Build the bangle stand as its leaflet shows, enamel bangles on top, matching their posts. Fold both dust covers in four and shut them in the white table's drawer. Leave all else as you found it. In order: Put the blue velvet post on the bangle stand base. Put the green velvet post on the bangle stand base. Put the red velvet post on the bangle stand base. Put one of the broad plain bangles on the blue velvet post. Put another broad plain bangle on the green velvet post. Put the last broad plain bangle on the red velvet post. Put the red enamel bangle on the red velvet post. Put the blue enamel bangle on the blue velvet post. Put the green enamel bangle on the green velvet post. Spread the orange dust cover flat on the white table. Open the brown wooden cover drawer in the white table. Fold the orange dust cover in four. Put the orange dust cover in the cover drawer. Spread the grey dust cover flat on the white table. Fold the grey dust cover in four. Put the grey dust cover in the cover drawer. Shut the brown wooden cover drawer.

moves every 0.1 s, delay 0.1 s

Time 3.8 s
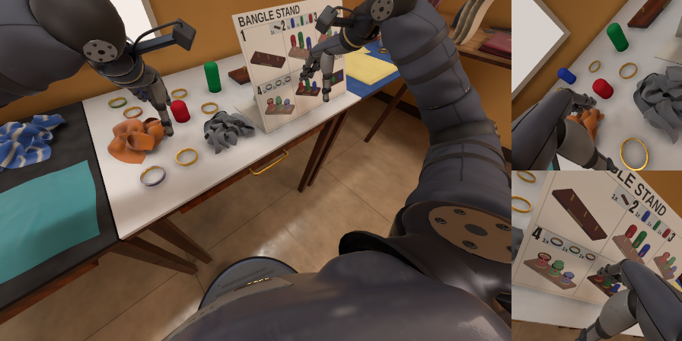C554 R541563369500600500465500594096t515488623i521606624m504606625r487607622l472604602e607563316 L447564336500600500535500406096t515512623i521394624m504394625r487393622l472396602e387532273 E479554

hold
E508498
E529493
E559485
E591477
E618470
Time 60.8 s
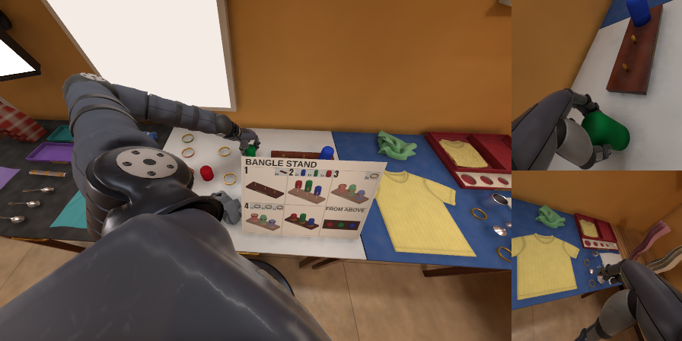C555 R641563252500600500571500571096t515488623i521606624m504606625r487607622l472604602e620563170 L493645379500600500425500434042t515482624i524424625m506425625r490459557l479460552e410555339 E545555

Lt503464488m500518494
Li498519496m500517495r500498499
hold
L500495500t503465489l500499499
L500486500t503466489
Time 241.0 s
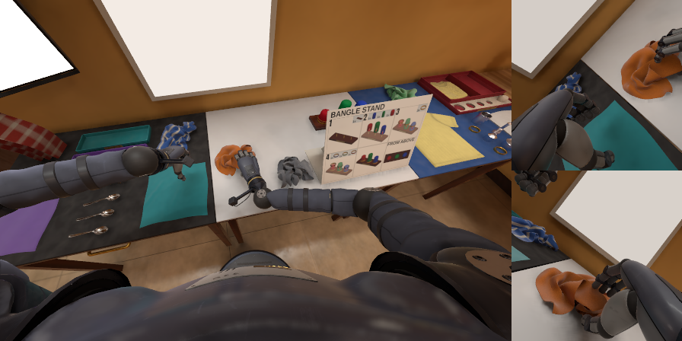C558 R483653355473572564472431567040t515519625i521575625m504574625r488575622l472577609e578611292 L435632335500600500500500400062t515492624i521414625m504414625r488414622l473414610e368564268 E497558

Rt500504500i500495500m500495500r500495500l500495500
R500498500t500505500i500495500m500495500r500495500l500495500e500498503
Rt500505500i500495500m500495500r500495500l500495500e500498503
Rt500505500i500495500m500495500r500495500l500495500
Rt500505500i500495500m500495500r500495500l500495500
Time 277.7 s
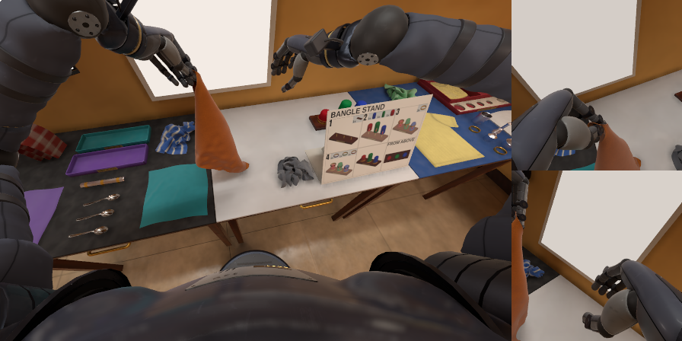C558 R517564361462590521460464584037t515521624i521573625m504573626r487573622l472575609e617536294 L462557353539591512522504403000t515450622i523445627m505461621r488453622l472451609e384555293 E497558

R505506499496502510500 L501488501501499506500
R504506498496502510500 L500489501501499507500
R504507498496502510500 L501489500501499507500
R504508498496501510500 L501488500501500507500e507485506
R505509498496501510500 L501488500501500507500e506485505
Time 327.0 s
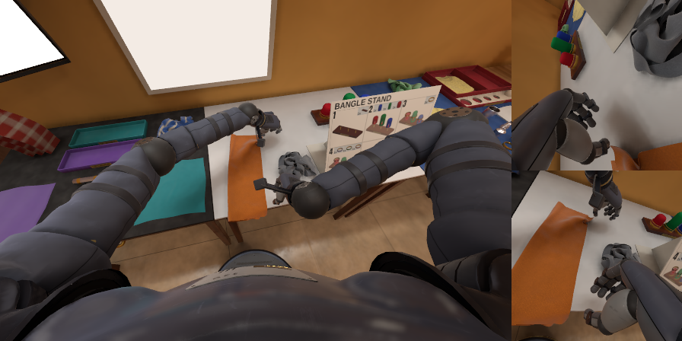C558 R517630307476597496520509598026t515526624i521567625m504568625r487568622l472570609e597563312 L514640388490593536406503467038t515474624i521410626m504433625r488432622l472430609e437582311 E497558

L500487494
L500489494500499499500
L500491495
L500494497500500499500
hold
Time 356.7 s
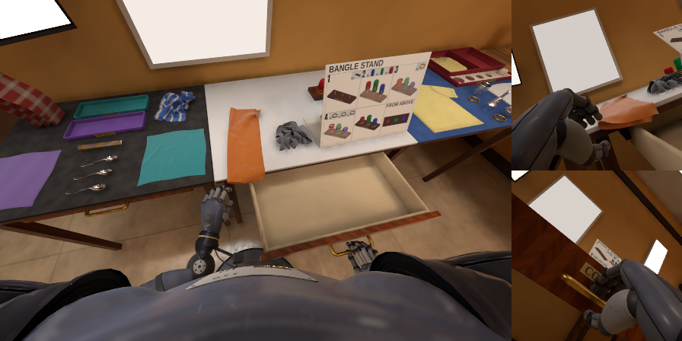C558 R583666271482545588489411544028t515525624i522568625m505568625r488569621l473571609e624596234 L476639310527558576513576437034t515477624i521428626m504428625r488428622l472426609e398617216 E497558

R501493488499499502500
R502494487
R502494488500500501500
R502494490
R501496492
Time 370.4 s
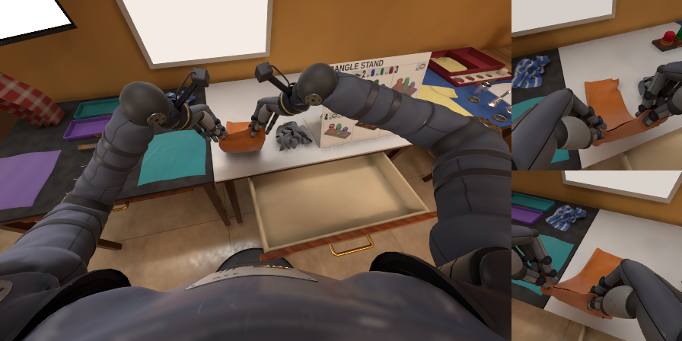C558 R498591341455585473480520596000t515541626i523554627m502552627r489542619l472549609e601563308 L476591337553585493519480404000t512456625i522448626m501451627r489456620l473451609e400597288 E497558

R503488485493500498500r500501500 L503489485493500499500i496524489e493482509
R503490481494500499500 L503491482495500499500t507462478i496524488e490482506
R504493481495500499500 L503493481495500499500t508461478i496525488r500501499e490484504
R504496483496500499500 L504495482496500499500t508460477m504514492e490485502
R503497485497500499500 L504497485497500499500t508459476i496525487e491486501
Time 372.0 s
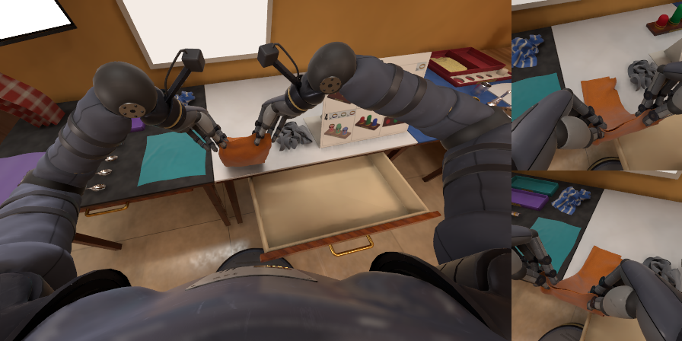C558 R501583327457582462481533592000t515541626i523554627m502552627r488544619l472549609e603558308 L478583324555581482519467408000t513456624i522448626m503450627r489457619l473451609e391580293 E497558

R500493495 L500493494
R500502495 L500502495
R500510497499499501500 L500510497
R500515499 L500515499499500500500
R501517500499500500500 L500517500
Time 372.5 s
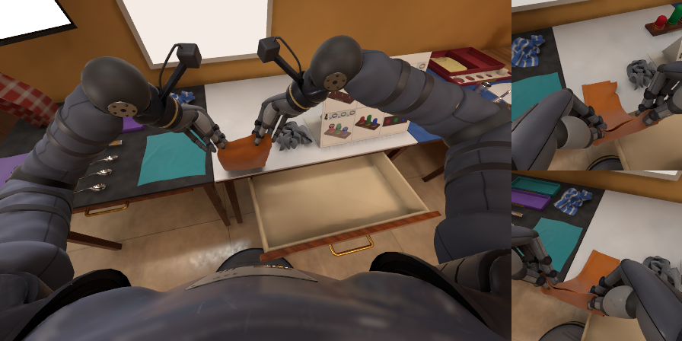C558 R501583325457581461480534592000t515541626i523554627m502552627r488544619l472549609e604559308 L478583321555581482519466408000t513456624i522448626m503450627r489457619l473451609e390581291 E497558

R501517501 L500517501
R501517502 L500517502
R501516502 L501517502
R501516503 L500516504
R500516506 L500515506
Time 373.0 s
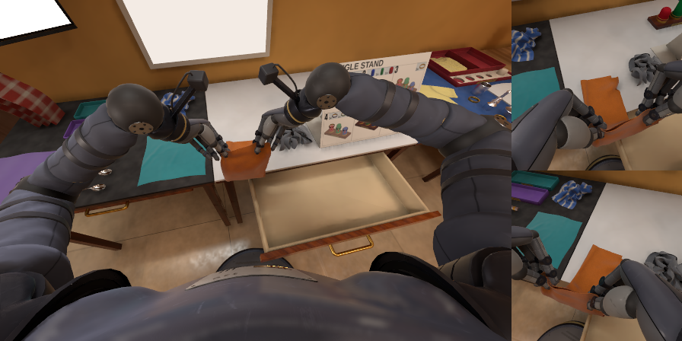C558 R501593326457581461480534592000t515542626i523554627m502552627r488544619l472549609e605564306 L479593322555581481519466408000t513456624i522448626m503450627r489457619l473451609e389585287 E497558

R499515509 L499514508
R499512511 L499513510
R499510512 L498511513
R499509513 L498509513
R498508513 L498507513
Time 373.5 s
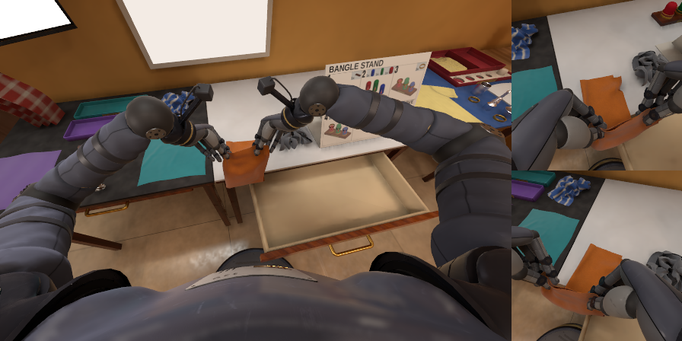C558 R501601332457581460480534592000t515542626i523554627m502552627r488544619l472549609e603568306 L478601329555581481519466408000t513456624i522448626m503450627r489457619l473451609e389588285 E497558

R498506512 L498506512
R499504509 L499504509
R500502506 L499502506
R500501503
L500500501
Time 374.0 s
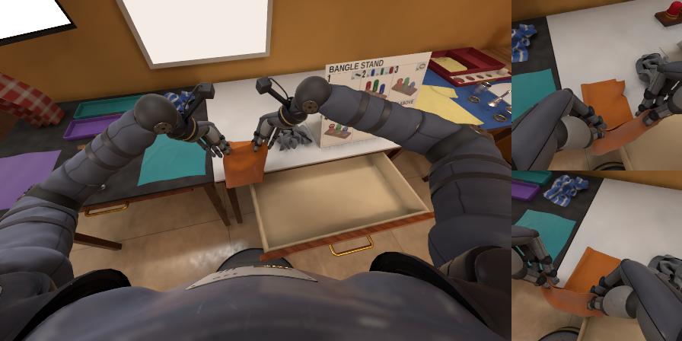C558 R500603337457581461480534592000t515542626i523554627m502552627r488544619l472549609e602569307 L477603333555581481519466408000t513456624i522448626m503450627r489457619l473451609e389589285 E497558

L500500500
hold
hold
R500501504 L499502504
R499503508499501500500 L499504509
R499506513499502499500 L499506513499501500500
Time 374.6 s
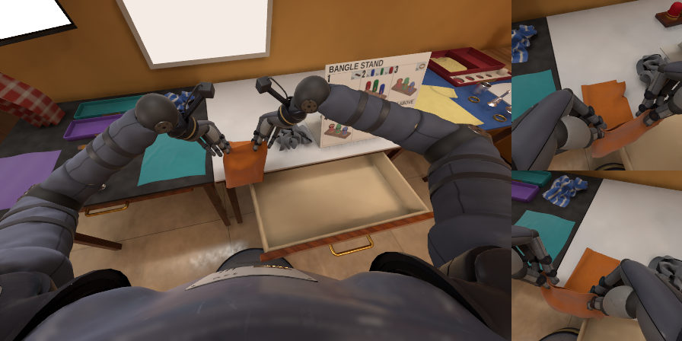C558 R500603339457581460481535592000t515542626i523554627m502552627r488544619l472549609e601569308 L477604335555581481519466408000t513456624i522448626m503450627r489457619l473451609e390589286 E497558

R499508515499502499500e494499504 L498507516498502500500
R498509516499502500500 L498508517499502500500
R498509516499502500500 L498509517499502500500
R499509515499502500500 L498510517
R499509516499502500500 L498509517499501500500
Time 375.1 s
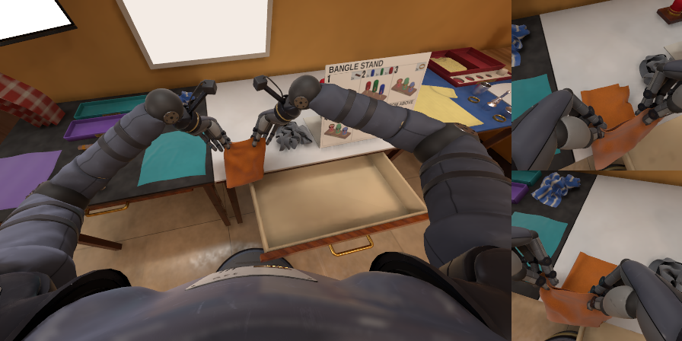C558 R499608347456580460485537592000t515542626i523554627m502552627r488544619l472549609e597571309 L476609344555581477516463408000t513456624i522448626m503450627r489457619l473451609e392590287 E497558

R499510516499502499500 L498510516499502500500
R498510515499502499500 L498510516499502500500
R498510515498501500500 L498511515499501500500
R499511515498501500500 L498511515499500500500
R499511515 L498512515498501500500
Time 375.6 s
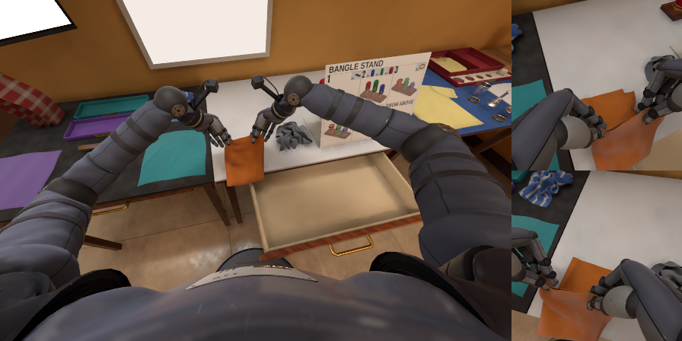C558 R498615357455579459487540591000t515542626i523554627m502552627r488544619l472549609e592573312 L475615354554579473513460409000t513455624i522448626m503450627r489457619l473451609e396591290 E497558

R499512514499502500500 L498512515
R499513514498502500500 L498512515499501500500
R499513514 L498512514499501500500
R498513513499501500500 L498513513498501500500
R499513513499501499500 L498514513
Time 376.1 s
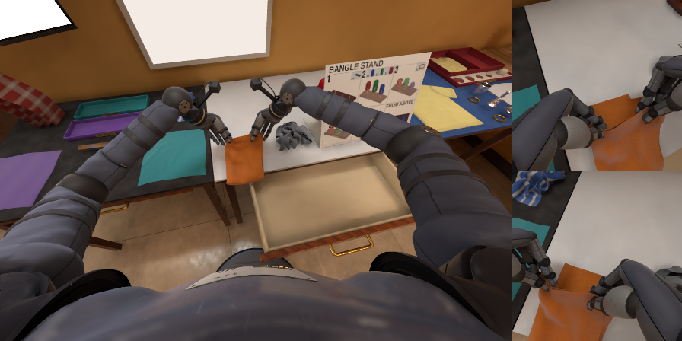C558 R497622364454578458489542590000t515542626i523554627m502552627r488544619l472549609e587576313 L474622361554578469510457410000t513455624i522448626m503450627r489457619l473451609e400592293 E497558

R499514512498501499500 L498514513499500500500
R499514511 L498514512
R499513510499501500500 L499513511499501500500
R499512509499501500500e493501502 L499512509
R499509507 L499509506499500501500
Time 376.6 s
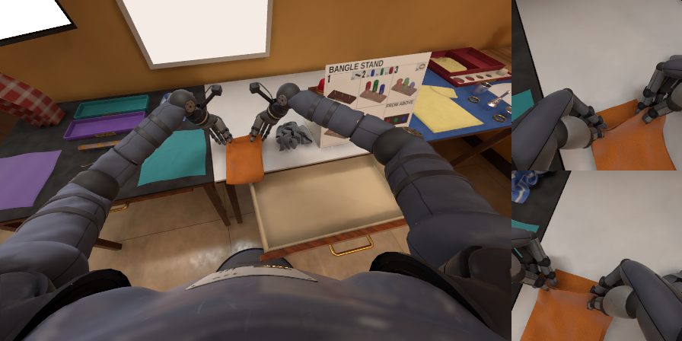C558 R496629370454577456491545589000t515542626i523554627m502552627r488544619l472549609e581578315 L474629367554578467509455411000t513455624i522448626m503450627r489457619l473451609e405593295 E497558

R500505504 L499506504
R500503501 L500503502500500500500
hold
hold
hold
hold
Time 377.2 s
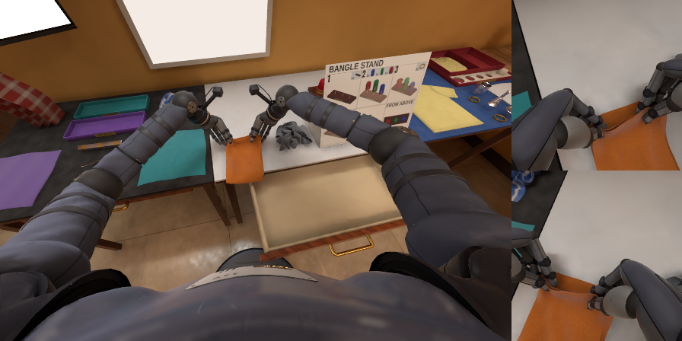C558 R496631371454577456491545589000t515542626i523554627m502552627r488544619l472549609e580578315 L473631368553578466509455411000t513455624i522448626m503450627r489457619l473451609e406593295 E497558

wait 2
Rt505542478i496475488m503488493r500502501l500502501 Lt507464480i497523489m502512493r499497501l499498500
Rt502519491i498491495m502500496r499510502l499509501 Lt504486492i498505497m501500497r499488503l498492501
Rt500493498i498507498m501511498r499518502l499514501 Lt502510499i499490499m501485500r499483502l499483501
Rt499484499i499512499m499511498r499520502l501517500 Lt502518500i499485500m501485500r499480502l501482500
Rt499481499i499512499m499512500r500513501l501511499 L499500500t503521501i499485499m501486499r500488500l501488499
Rt499487500i500508500m500507500r501507500l501507499 Lt501513501i500492500m500494499r500492500l501494499
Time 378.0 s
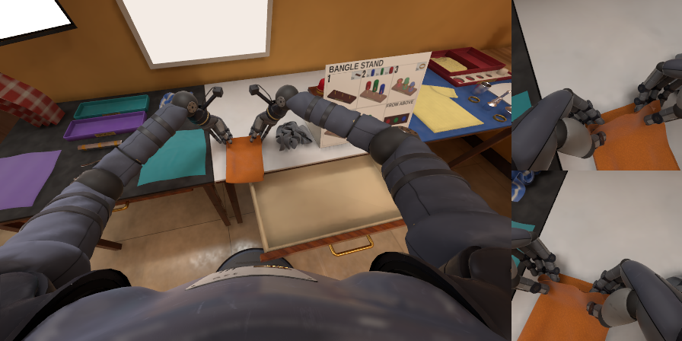C558 R496631371454577456491545589020t515530624i521566626m504564625r487565622l472567610e580578315 L473631368553578466509455411021t515470624i521434626m504434626r487436622l472433610e406593295 E497558

Rt500496500i500502500m500503500 Lt500504500i500499499m500499499
Ri500499500r500501500 Lt500499500
Rt500501500m500499500 Li500501500
Rt500501500
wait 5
R500499503 L500499503
R499499507 L499499506501500500500
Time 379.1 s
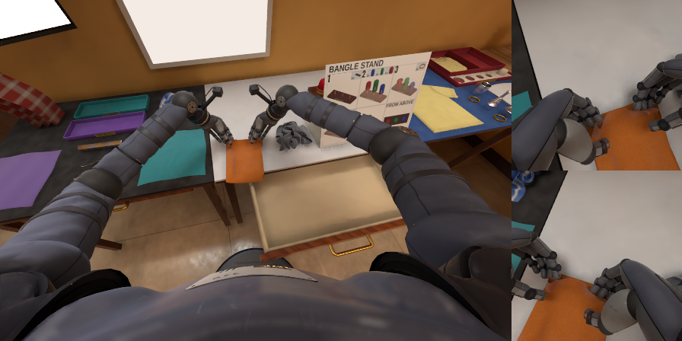C558 R496631371454577456491545589025t515527624i521567625m504567625r487568621l472570609e580578315 L473631369553578466509455411025t515473624i521433625m504433625r487433621l473430609e406593296 E497558

R498499510501501500500 L499499509
R499498511502501500500 L498498511502500500500
R500496510504500501500 L498495511504500500500
R500495509506500501500 L497494509506500500500
R500493508508500501500 L497492507508500501500e493497498
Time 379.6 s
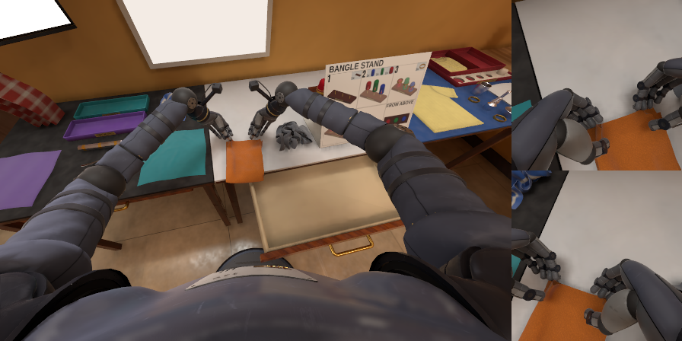C558 R496629376454579460491541591025t515527624i521567625m504567625r487568621l472570609e578577316 L473629374553579470509459409025t515473624i521433625m504433625r487433621l473430609e407592297 E497558

R501491506509500501500 L496491506509500501500e491497497
R502491505509500501500 L497490505509500501500
R501491504507500501500 L498491503507500501500
R501492502505500500500 L498493501505500500500
R501495501503500500500 L499495501503500500500
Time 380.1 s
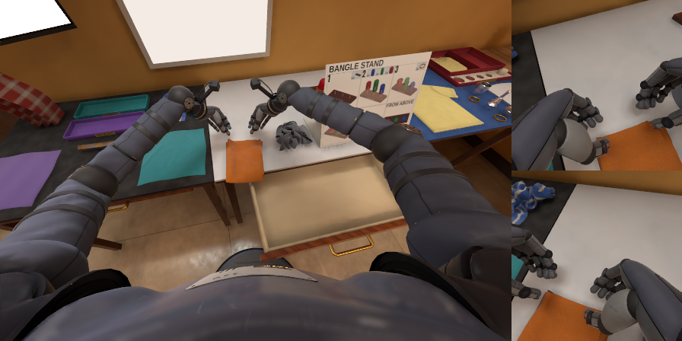C558 R496624380452583472490527596025t515527624i521567625m504567625r487568621l472570609e582576315 L471624377552584482510473404025t515473624i521433625m504433625r487433621l473430609e403591296 E497558

R500498500 L500498501502500500500
hold
hold
hold
R500495493504500500500t500491500i500509500m500509500r500509500l500509500
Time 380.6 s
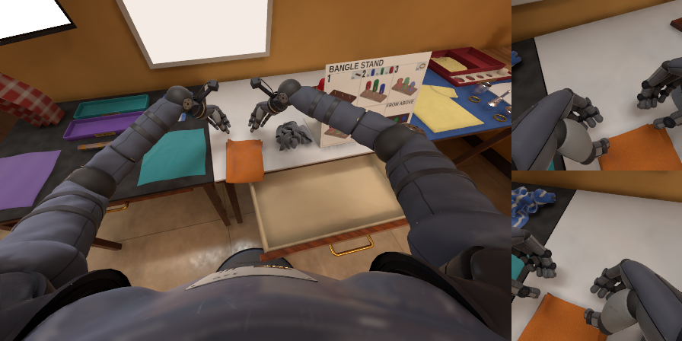C558 R496624380452584473490525596025t515527624i521567625m504567625r487568621l472570609e582576315 L471624378552584484510476403025t515473624i521433625m504433625r487433621l473430609e403591295 E497558

R500491486508500499500t500483500i500517500m500517500r500517500l500517500
R501488480511499498500t500483500i500517500m500517500r500517500l500517500
R501486475514499498500 L500499499
R500488472515499498500e521499490
R500491472514499498500
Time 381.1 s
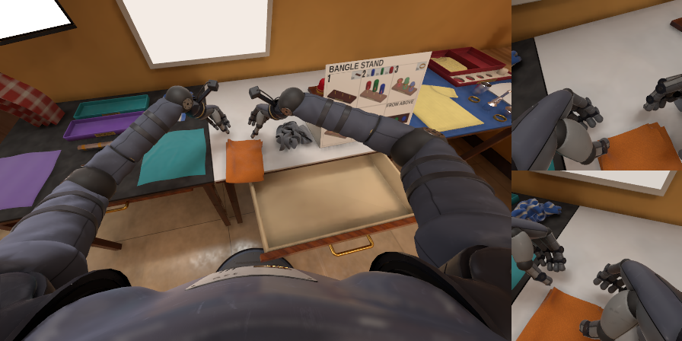C558 R497618370456589493490503599061t515509624i521585625m504585625r487586622l472588609e593576311 L471624378552584484510476403025t515473624i521433625m504433625r487433621l473430609e403591295 E497558

R499495472514499498500
R499499472515499498500
R499501471515500499500
R498502470515500499500
R498504470515500499500e504518487
